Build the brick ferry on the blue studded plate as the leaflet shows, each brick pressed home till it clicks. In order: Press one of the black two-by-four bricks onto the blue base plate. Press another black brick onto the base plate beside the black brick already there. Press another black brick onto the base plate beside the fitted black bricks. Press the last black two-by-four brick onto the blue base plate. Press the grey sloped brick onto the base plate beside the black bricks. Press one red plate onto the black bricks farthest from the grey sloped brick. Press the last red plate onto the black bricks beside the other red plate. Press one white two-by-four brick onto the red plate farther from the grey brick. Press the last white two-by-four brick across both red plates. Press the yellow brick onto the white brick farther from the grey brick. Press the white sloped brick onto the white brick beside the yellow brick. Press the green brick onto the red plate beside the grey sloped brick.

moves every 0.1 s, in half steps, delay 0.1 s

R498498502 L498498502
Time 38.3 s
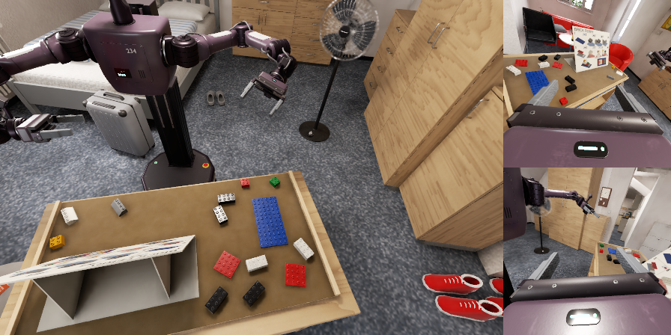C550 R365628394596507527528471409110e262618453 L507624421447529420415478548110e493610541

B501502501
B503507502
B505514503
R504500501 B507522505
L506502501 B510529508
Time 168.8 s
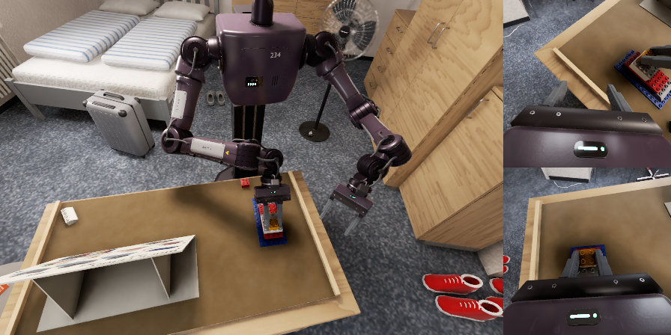C550 R524677334510573432401501486030e438647399 L570669330460576450422500563076e613637434

R499518502
R499516502
R499508502502498499500
R498500501500498500500
R498498501
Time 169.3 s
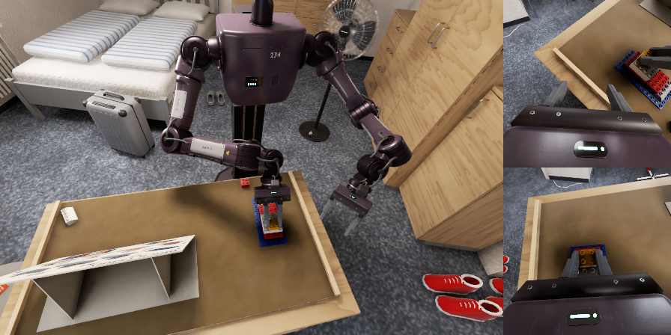C550 R524677334510573433401500486030e438646399 L570670330459576450422500563076e613637434

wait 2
L499498502
R499498502500500500540
R499498502500500500540
R499498502500500500540
R499498502500500500540
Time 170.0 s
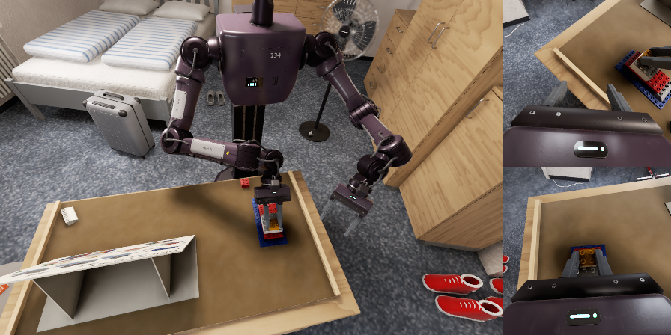C550 R524677333510573433401500485031e438647399 L570669330459576450422500563076e613637434

R499498502500500500532
hold
hold
hold
R499494502
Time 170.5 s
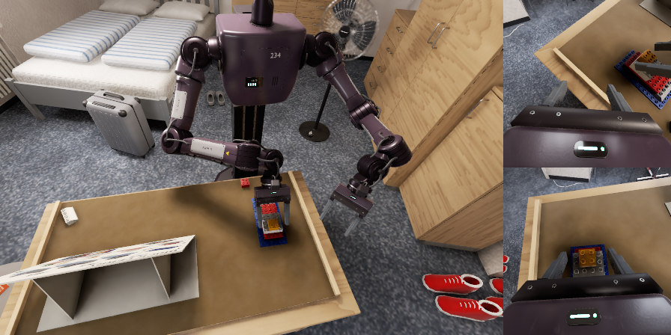C550 R524677333510573433401500485078e438647399 L570669330459576450422500563076e613637434

R499474502
R494456502
R464462505500506500500
R427474507500512500500
R398484508500516500500
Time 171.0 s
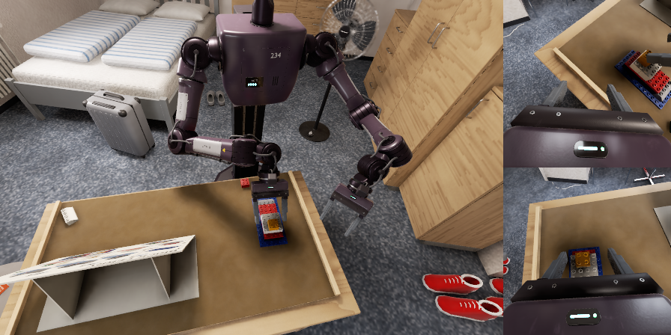C550 R521671334509573433401500487078e442652404 L570670330459576450422500563076e613637434

R379490507500518500500
R371496510500520500500
R371498510500522500500
R373500509501522502500
R375500509501520502500e469510562
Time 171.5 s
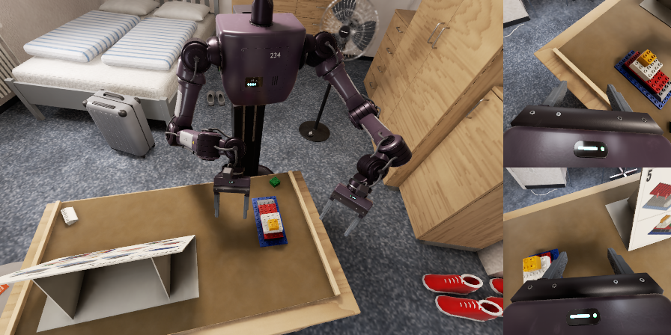C550 R485668336496574432400501506078e433660422 L570669330459576450422500563076e613637434

R373500509500520500500
R372502512500520500500
R374502511500520500500
R376502510501520502500
R376502510501522502500
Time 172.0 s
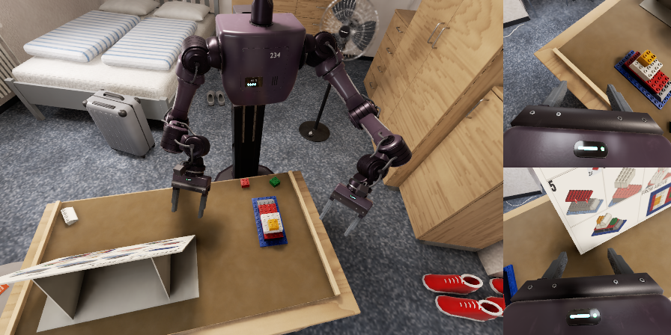C550 R450669338484574435403501525078e426662439 L570669330459576450422500563076e613637434

R376504510500522500500
R376504510500520500500
R376504512502520499500
R376504512502520499500e470484519
R378504512501520502500e461476524
